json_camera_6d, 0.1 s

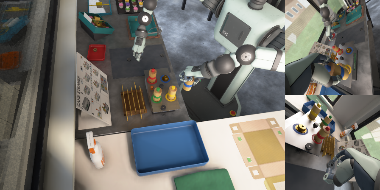R -14 -197 1099, -4 56 83, -30 78 -54, 11, tips 14 22 91, 15 54 92, 6 38 53, -8 35 48. L 205 -60 898, -5 57 82, 87 42 -24, 28, tips 13 -19 104, 20 -60 105, 6 -59 105, -8 -36 47. Base. Camera 929, 4 -57 -82
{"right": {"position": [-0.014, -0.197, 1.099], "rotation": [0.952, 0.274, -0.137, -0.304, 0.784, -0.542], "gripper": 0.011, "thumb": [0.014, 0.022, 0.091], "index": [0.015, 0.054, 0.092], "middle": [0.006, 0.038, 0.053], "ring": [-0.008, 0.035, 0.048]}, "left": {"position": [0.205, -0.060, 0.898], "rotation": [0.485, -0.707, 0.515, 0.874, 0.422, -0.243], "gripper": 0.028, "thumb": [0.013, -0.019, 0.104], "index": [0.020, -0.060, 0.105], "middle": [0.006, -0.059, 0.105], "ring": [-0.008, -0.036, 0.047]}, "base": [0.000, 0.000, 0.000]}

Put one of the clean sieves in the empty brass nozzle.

{"right": {"position": [0.033, -0.187, 1.068], "rotation": [0.991, 0.126, -0.040, -0.127, 0.821, -0.556], "gripper": 0.000, "thumb": [0.014, 0.027, 0.088], "index": [0.016, 0.047, 0.089], "middle": [0.006, 0.038, 0.053], "ring": [-0.008, 0.035, 0.048]}, "left": {"position": [0.205, -0.059, 0.898], "rotation": [0.484, -0.707, 0.515, 0.874, 0.422, -0.243], "gripper": 0.014, "thumb": [0.017, -0.046, 0.094], "index": [0.018, -0.045, 0.101], "middle": [0.005, -0.046, 0.100], "ring": [-0.008, -0.035, 0.047]}, "base": [0.000, 0.000, 0.000]}
